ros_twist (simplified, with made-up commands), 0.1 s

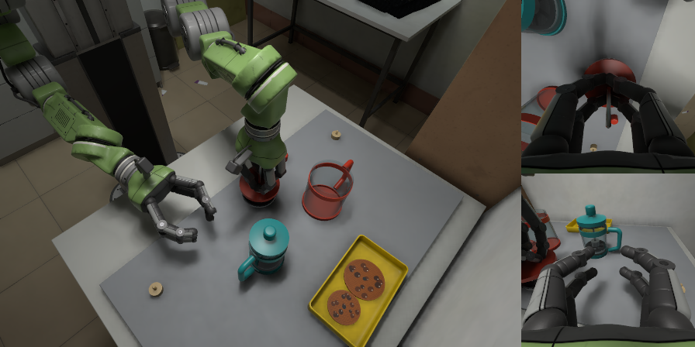R 578 -150 87, 95 20 -24, 20 -98 0, 36, tips 18 -26 147, 18 26 147, -18 26 147, -18 -26 147. L 583 6 76, 1 0 -100, -99 -11 -1, 0, tips 19 1 144, 18 -7 145, -18 -4 145, -18 4 145. Base. Camera 825 -265 600, -39 44 -81, 71 70 4

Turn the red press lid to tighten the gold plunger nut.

right_twist: {linear: {x: 0.000, y: 0.000, z: 0.000}, angular: {x: 0.00, y: 0.00, z: 0.00}}
right_gripper: {position: 0.036}
right_thumb: {thumb_x: 0.000, thumb_y: 0.000, thumb_z: 0.000}
right_index: {index_x: 0.000, index_y: 0.000, index_z: 0.000}
right_middle: {middle_x: 0.000, middle_y: 0.000, middle_z: 0.000}
right_ring: {ring_x: 0.000, ring_y: 0.000, ring_z: 0.000}
left_twist: {linear: {x: 0.000, y: 0.000, z: 0.000}, angular: {x: -0.03, y: 0.00, z: -2.19}}
left_gripper: {position: 0.000}
left_thumb: {thumb_x: 0.000, thumb_y: 0.000, thumb_z: 0.000}
left_index: {index_x: 0.000, index_y: 0.000, index_z: 0.000}
left_middle: {middle_x: 0.000, middle_y: 0.000, middle_z: 0.000}
left_ring: {ring_x: 0.000, ring_y: 0.000, ring_z: 0.000}
cmd_vel: {linear: {x: 0.000, y: 0.000}, angular: {z: 0.00}}
